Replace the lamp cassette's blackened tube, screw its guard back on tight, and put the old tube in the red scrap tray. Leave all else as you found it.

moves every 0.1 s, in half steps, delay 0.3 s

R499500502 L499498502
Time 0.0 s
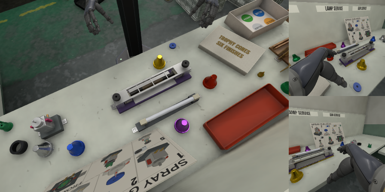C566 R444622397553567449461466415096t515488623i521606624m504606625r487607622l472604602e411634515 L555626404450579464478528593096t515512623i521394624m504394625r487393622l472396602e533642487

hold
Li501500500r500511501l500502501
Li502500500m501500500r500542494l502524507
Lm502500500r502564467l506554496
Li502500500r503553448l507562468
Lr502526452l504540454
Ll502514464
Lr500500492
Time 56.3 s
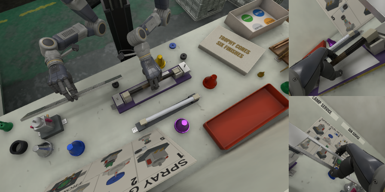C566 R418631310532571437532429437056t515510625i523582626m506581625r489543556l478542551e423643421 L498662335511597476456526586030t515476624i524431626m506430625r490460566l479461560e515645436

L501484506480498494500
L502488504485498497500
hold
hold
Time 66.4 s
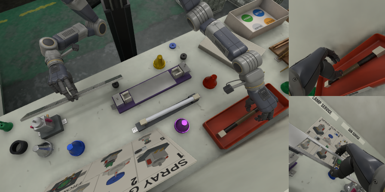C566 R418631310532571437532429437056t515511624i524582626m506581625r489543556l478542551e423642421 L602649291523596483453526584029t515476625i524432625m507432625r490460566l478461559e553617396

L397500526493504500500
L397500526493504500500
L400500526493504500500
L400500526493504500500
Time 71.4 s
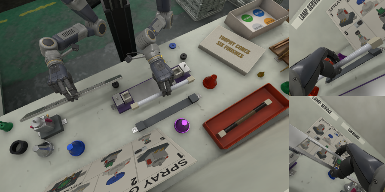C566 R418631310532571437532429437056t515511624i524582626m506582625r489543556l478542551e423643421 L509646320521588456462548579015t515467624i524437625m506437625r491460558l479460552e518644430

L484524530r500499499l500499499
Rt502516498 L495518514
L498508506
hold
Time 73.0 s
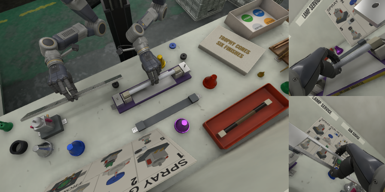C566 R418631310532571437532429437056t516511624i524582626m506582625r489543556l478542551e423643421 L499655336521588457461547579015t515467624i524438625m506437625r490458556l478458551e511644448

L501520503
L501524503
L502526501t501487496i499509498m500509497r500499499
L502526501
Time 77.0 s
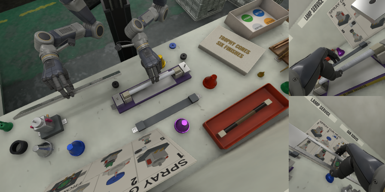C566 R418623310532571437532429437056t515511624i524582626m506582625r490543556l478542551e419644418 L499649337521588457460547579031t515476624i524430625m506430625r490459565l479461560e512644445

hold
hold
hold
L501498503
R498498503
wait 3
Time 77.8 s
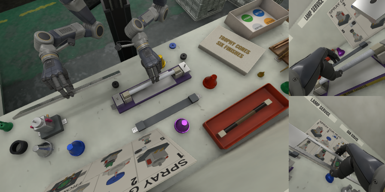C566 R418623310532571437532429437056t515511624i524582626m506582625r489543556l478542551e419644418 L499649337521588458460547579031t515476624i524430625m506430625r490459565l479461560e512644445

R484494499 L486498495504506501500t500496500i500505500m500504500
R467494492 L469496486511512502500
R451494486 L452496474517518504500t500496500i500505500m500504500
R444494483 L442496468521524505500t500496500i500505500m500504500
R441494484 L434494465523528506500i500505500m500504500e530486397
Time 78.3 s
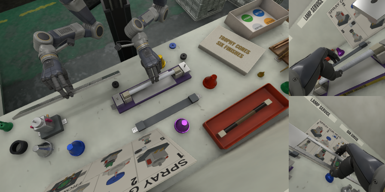C566 R416623310532571437532429437056t515511624i524582626m506582625r489543556l478542551e418644416 L498649336520589458462546580030t515476624i524431625m506430625r490459565l479461560e513645443

R444494486 L432494465523528506500t500497500i500505500m500504500e525478393
R455494491 L433494466523528506500t500497500i500506500m500505500
R469494496 L435494468522528508500t500496500i500505500m500504500
R484496499 L444496472520524506500t500496500i500506500m500505500
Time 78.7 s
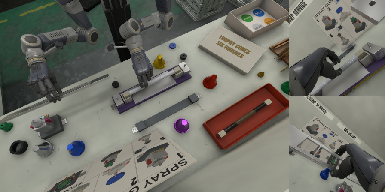C566 R403622305532571437532429437056t515511624i524582626m506582625r489543556l478542551e410645407 L483648328510595471477531592018t515470624i524438626m506437625r490459565l479461560e520642418

L457500478515518506500t500496500i500506500m500505500
L476506489508510503500t500496500i500506500m500505500
L491514499502504501500t500496500m500505500
L501514503t500496500m500505500
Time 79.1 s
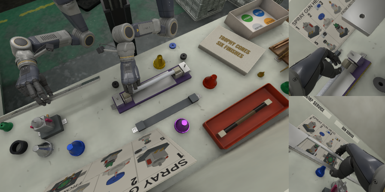C566 R397622303532571437532429437056t515511624i524582626m506582625r489543556l478542551e407645405 L471648322502599484493516598009t515467624i524444626m506441625r490459565l479461560e520637404

L502512504t500496500
L503516502t500496500
L503520499t500495500
L504522498t500497499i500502499m500502499
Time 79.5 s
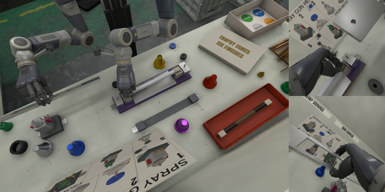C566 R397622303532571437532429437056t515511624i524582626m506582625r489543556l478542551e407645405 L467650321500599488497512599000t515463624i524449626m506447625r490459565l479461560e519636401

L504524501t501492497i499504498m500504498r500500499l500499499
L506526502t501486494i498507497m499506497r500500497l501500497
L506528502t502483493i498507497m499506497
L506528502r500500497l501499497
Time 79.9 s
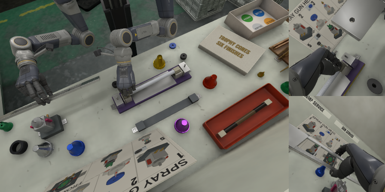C566 R397622303532571437531429437056t515511624i524582626m506582625r489543556l478542551e407645405 L467651321500599487497513599000t515460625i524450625m506451624r490459565l479461560e519636402

L505528503r500500497l501499497
L505528503
L505526503r500500497l500500498
L505522503l500500498
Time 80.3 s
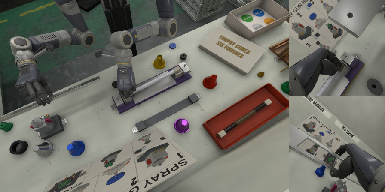C566 R397622303532571437532429437056t515511624i524582626m506582625r489543556l478542551e407645404 L467653320500599487497513599000t515457623i524451625m505452623r490459562l479460556e519637404

Lr500499497l500500498
Ll500499498
L505518503
Lr499499498l500499499
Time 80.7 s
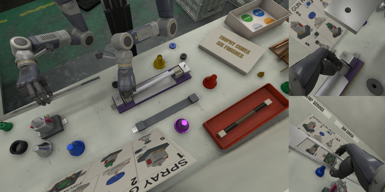C566 R397622303532571437532429437056t515511624i524582626m506582625r489543556l478542551e407645404 L467655320500599487497513599000t515457623i524451625m505452623r490459559l479460554e519637404

Ll500499499
R502496501 Lr499499499
R503496499 Lr500499499
hold
Li497507497
hold
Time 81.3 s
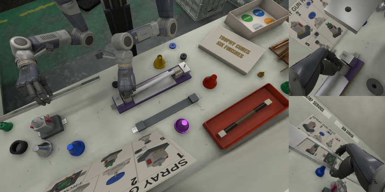C566 R397622303532571437532429437056t515511624i524582626m506582625r489543556l478542551e407645404 L467655320500599487497513599000t515457623i524451625m505452623r490458556l478458551e519637404

hold
L505498503
L508476506
L527460514
L551458528t502486495
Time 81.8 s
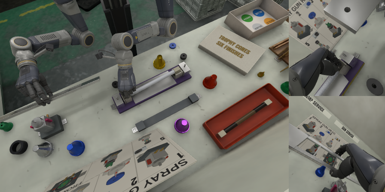C566 R397622303532571437532429437056t515511624i524582626m506582625r489543556l478542551e407645404 L467655320500599487497513599000t515456623i523450625m505452623r490457556l478458551e519637404

L573474543e523516547
L586490547
L593498549m500506497
L594500547
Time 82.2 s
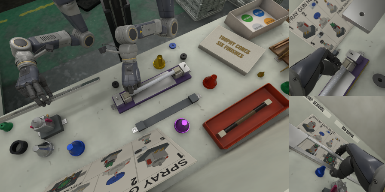C566 R397622303532571437532429437056t515511624i524582626m506582625r489543556l478542551e407645404 L474648324500599487497513599000t515457623i523450625m505452624r490457556l478458551e521638406

R501498503 L592500546t501489496i499506498m500504498r500499499l500499499
L589500547t500498499i500501499m500500501
L591500548t500500499i500501500r500500501l500500501
L591498548r500501503l501502502
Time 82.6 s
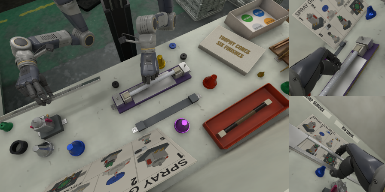C566 R398622303532571437532429437056t515511624i524582626m506582625r489543556l478542551e407645404 L497647335500599487497513599000t515457623i523450625m506452624r490457555l478458551e521644428

L591498548r500501504l501502503
L588500546r500501503l501501503
L576502538r500501502
L559504531l500500501
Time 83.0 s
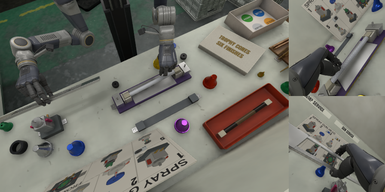C566 R398622303532571437532429437056t515511624i524582626m506582625r489543556l478542551e407645405 L514647344500599487497513599000t515459623i524450626m506451625r490458557l478459552e514645438

L535512519r500500501
L515518510t500497500i499502499l500501501
L504516505t500496500
L501512503
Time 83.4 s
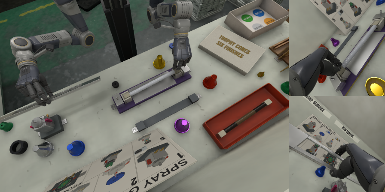C566 R398622303532571437532429437056t515511624i524582626m506582625r489543556l478542551e407645405 L529648351500599487497513599000t515459623i524450626m506451625r490459560l478459554e507644443

L500516500t501491497i499504498m500503498
L500518500502500501500t501485494i498508497m500506496r500500499l500499499
L500522500t502485493r499499497l501499498
L500526500t501486494
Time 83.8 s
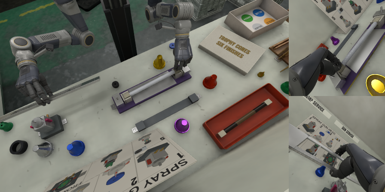C566 R397622303532571437531429437056t515511624i524582626m506582625r489543556l478542551e407645405 L529650352501599487497513599000t515458624i523450625m506451625r490458560l478460555e506644444

L500526500l500499498
L499524502r500499498l500499498
L499524502
L499524502
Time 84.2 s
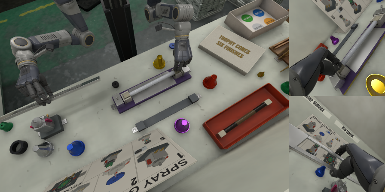C566 R397622303532571437532429437056t515511624i524582626m506582625r489543556l478542551e407645405 L530652352500599487497513599000t516456623i524450625m506452623r490458558l479459553e505644445

L499524502
L499524502
hold
hold
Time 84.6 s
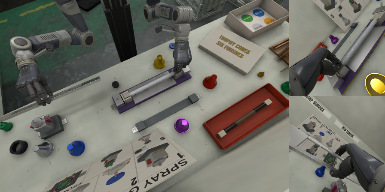C566 R397622303532571437532429437056t515511624i524582626m506582625r489543556l478542551e407645404 L530654352500599487497513599000t516456623i524450625m507452624r490457556l478458551e504644446

hold
L499520502
L499524502
hold
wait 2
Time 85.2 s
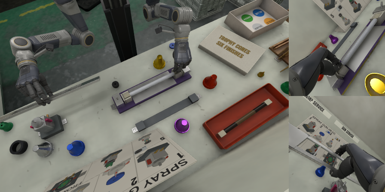C566 R397622303532571437532429437056t515511624i524582626m506582625r489543556l478542551e407645404 L530655352500599486497514599000t516456623i524450625m507452624r490457556l478458551e503644446

L498504499
L492486497
L467478485
L437480471
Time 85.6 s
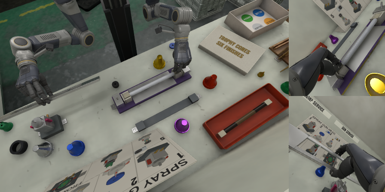C566 R397622303532571437531429437056t515511624i524582626m506582625r490543556l478542551e407645405 L530655352500599486497514599000t516456623i524450625m507452624r490457556l478458551e503644446

L418488463
L412494462
L412498459
L413500457
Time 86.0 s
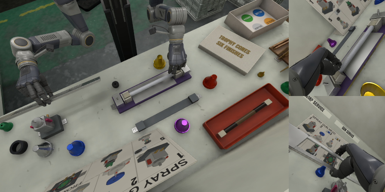C566 R398622303532571437532429437056t515511624i524582626m506582625r489543556l478542551e407645404 L520652347500599488497512599000t516456623i524450625m507452624r490457556l478458551e507644444

L413500457t501490496i498506497m499504498r500499498l500499499
L413498460t500499499i499502499m499500500l500499498e543490423
L412498462t500500499i500501500m499499501r500501500l500501500
L413498460r500502503l501502502
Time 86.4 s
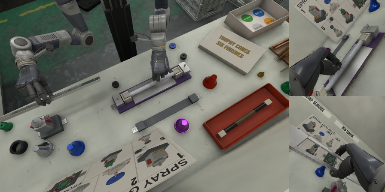C566 R398622303532571437532429437056t515511624i524582626m506582625r489543556l478542551e407645404 L499652336500599488497512599000t516456623i524450625m506452624r490457556l478458551e518644432

L412498459t500499500r500502504l501502504
L416500459r500501504
L429506469
L447514478
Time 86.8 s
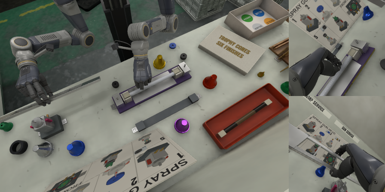C566 R398622303532571437532429437056t515511624i524582626m506582625r489543556l478542551e407645404 L482652328501599488497512599000t516458623i524450626m505451625r490458557l478459552e523641418

L474518489t500498499l500500501
L494518498
L502518504i499502499
L502518504t500495499i498503498m501502499r500500501
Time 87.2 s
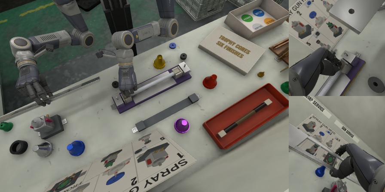C566 R397622303532571437532429436056t515511624i524582626m506582625r489543556l478542551e407645405 L467654321501599488497512599000t516458623i524450626m505451625r490459560l478460554e520636403

L502518504t501489497i498506497m500505498r499500500
Lt502485495i497508497m500507497r500499498l501499498
L503518502i498508497
Lr500499497
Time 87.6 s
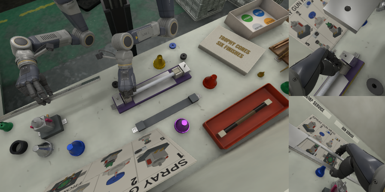C566 R398622304532571437531429437056t515511624i524582626m506582625r489543556l478542551e407645405 L467655320500599487497513599000t515457623i524450625m506451624r490459560l478460555e520637404

Ll500499498
Lm499505497r500499498
L503516502
L503496502l500500499
L507472505t501487495
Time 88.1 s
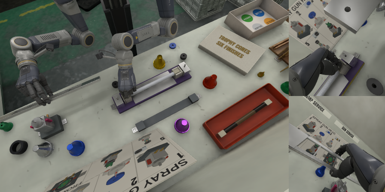C566 R398622303532571437532429437056t515511624i524582626m506582625r489543556l478542551e407645404 L467655320500599487497513599000t516456623i524450625m506452624r490457557l478458552e520637404

L520444509
R504494508 L541434518498498499500t501488495e518494495
R520494514502500501500 L570452529496494499500t500498498i499499499m501497499r500501501l500501501e526506523
R538496519508500503500 L591474533496492499500t500516501i500483501m501481501r500502506l501501503
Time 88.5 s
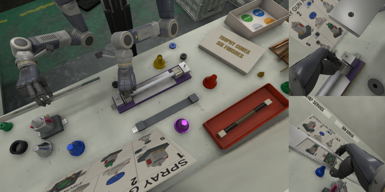C566 R397622302532571437532430436056t515511624i524582626m506582625r489543556l478542551e407645404 L468651320500599488497512599000t516455623i524450625m506452624r490457556l478458551e520636403

R559498521511500505500 L600488535496492499500t499529502i500476501m501475502l501503506
R573500524513498506500 L603488534496492499500t499529502i501479501m501473502l501502507
R584502529516498509500 L601488533496492499500i499484499m500484500
R591502533519500508500 L598488533497492498500r500500502
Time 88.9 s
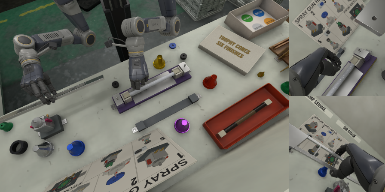C566 R405623306530575441533433433056t515511624i524582626m506582625r489543556l478542551e410645407 L486642327501599485492515598015t516467624i524437626m507437625r490459561l479460554e525639412

R593502535519500508500 L597490535497492498500l500500502
R592504532517498507500 L599490536496492499500r500500502l500500501
R593508530517498507500 L599492536496492499500r500500502
R593510530519500508500 L598496538497492498500
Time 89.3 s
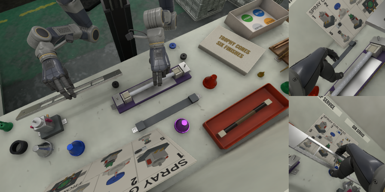C566 R421624311526582450536443426056t515511624i524582626m506582625r489543556l478542551e413645412 L505640333503598482487518597048t515485624i524422625m507421625r490459563l479461559e524643423

R592510529518500510500 L598498538497492498500r500501501
R593512527518500510500 L596498537496492499500r500501501
R593514527519500508500 L595498538496492499500
R590514528517500507500 L595498538496492499500
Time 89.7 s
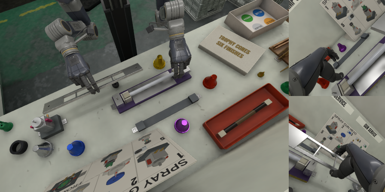C566 R444627319520591463541458419056t515511624i524582626m506582625r489543556l478542551e411645413 L530639341504598479481522596050t515486624i523421625m507421625r490459565l479461560e517645436

R590514528517500507500e477492409 L590498535497492498500
R593516527520498506500 L579498533498492499500
R590518525519500508500 L562498526498494499500
R591522526519500508500 L541498518498496499500
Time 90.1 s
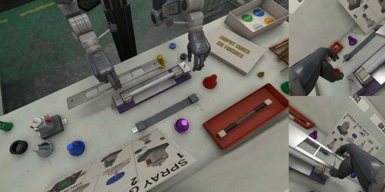C566 R464631325514596476543472414056t515511624i524582626m506582625r489543556l478542551e405644398 L550638349506597476475525594050t515486624i523421625m507421625r490460566l479461560e514645438

R588524527520500506500 L521500512
R586526527518500505500
R576526523515498506500
R564526520514498505500
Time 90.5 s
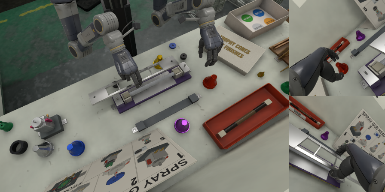C566 R482636330508599488545486412056t515511624i524582626m506582625r489543556l478542551e408640381 L560638353507597475472526593050t515486624i523421625m507421625r490460566l479461560e515645437

R538526512508500503500
R515526506504500501500
R502516504
R498504503
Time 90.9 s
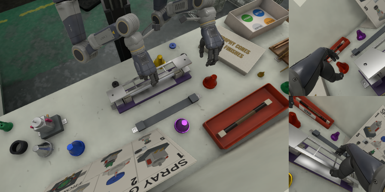C566 R498643335504600500545498411056t515511624i524582626m506582625r489543556l478542551e418635370 L561639353507597475472526593050t515486624i523421625m507421625r490460566l479461560e515645437

hold
hold
hold
hold
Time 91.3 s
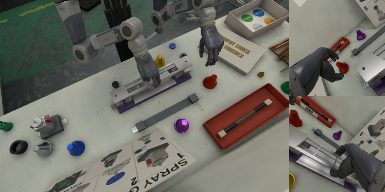C566 R499646335504600501545499411056t515511624i524582626m506582625r489543556l478542551e418636371 L561638353507597475472526593050t515486624i523421625m507421625r490460566l479461560e515645437

hold
R493496503 L494498501
hold
hold
hold
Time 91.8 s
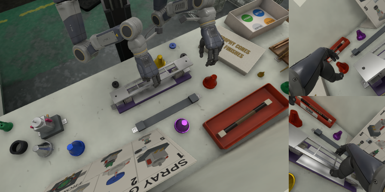C566 R499646335504600501545499411056t515511624i524582626m506582625r489543556l478542551e418636371 L561639353507597475472526593050t515486624i523421625m507421625r490460566l479461560e515645437

R499504502497502501500
R502510501496502502500
R501508503496500502500
R499504502
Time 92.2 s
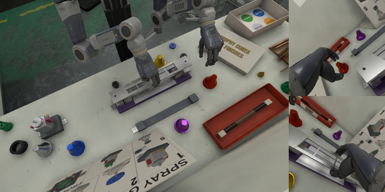C566 R498646336504600501545499411056t515511624i524582626m506582625r489543556l478542551e418636372 L560638353507597475472526593050t515486624i523421625m507421625r490460566l479461560e515645437

R499502502
R499502502e496498495
R498500503 L499498502
R495498504
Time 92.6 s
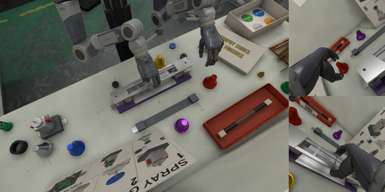C566 R499649335502600498545498411056t515511624i524582626m506582625r489543556l478542551e418637373 L560638353507597475472526593050t515486624i523421625m507421625r490460566l479461560e515645437

R498498503
R500498500
R500498500
R498498499
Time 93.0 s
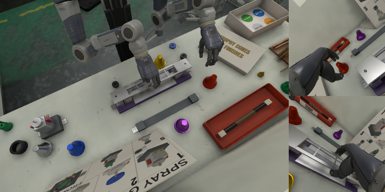C566 R499649336502600498545497411056t515511624i524582626m506582625r489543556l478542551e417636373 L560638353507597475472526593050t515486624i523421625m507421625r490460566l479461560e515645437

R496500499
R494498501
R497498505
R498498503
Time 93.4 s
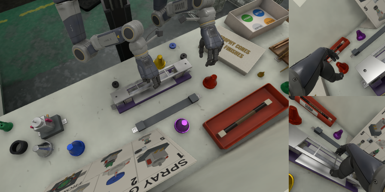C566 R499650335502600498545497411056t515511624i524582626m506582625r489543556l478542551e417636373 L560638353507597475472526593050t515486624i523421625m507421625r490460566l479461560e515645437

hold
hold
hold
R499504502
